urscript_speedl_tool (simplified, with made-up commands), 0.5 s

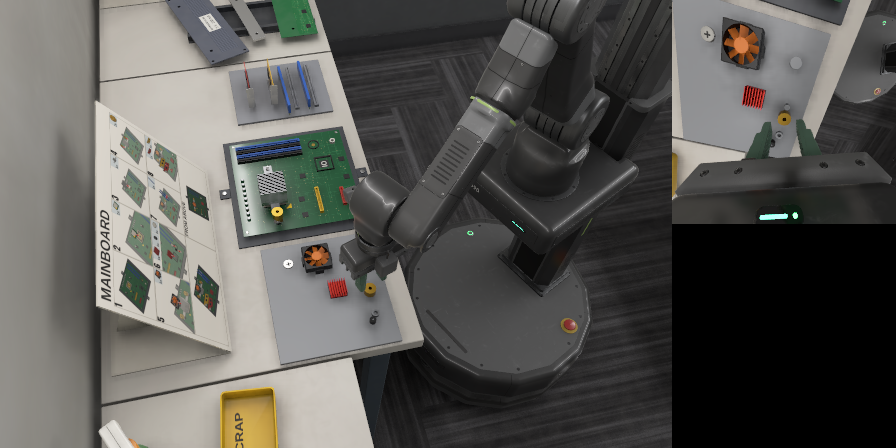R 75 978 572, 0 100 0, 85 1 52, 35. Base. Camera 1882, 1 82 58, 100 -1 0

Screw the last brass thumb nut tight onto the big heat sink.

speedl(in_tool([0.001, 0.001, 0.057, 0.00, 0.00, 0.00]), a=5)
rq_move(175)
set_base([0.000, 0.000, 0.000])
